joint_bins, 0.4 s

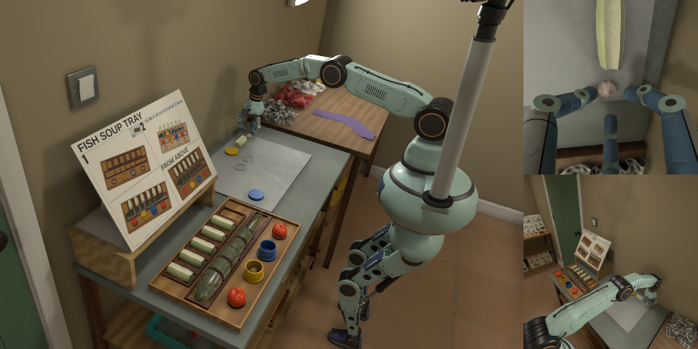R joints 11 70 40 1 58 20, 691 -140 60, 10 -3 -99, 85 -52 10, 38, tips 0 -27 147, 23 13 146, -24 14 147. Torso joints 291. Base. Camera 95 1321 885, 27 -78 -56, -91 -40 11

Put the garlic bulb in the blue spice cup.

128 130 129 128 125 128 69 128 128 128 128 128 128 128 128 128 128 128 128 128
